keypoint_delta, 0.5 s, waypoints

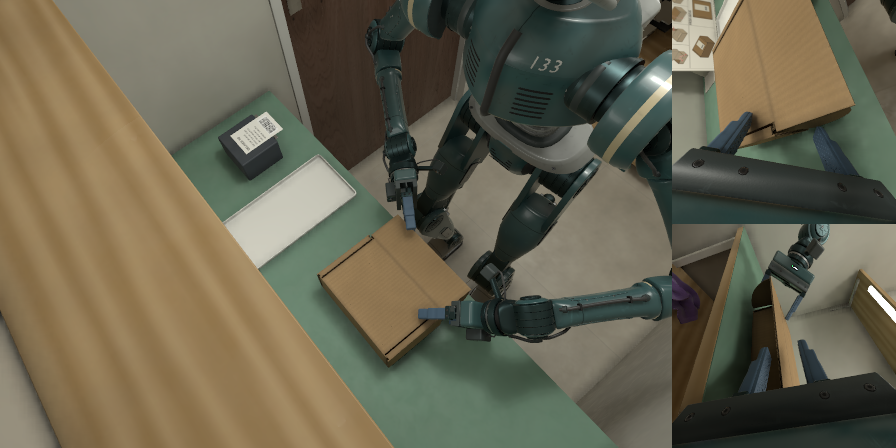R 62 973 454, 5 3 -100, -3 -100 -3, 39. L 110 999 263, -69 69 20, 71 70 4, 85. Base. Camera 1060, -9 90 44, 99 10 0

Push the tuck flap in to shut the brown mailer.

R454463554510566525554542499 L500505500500497501505505500 B500500500
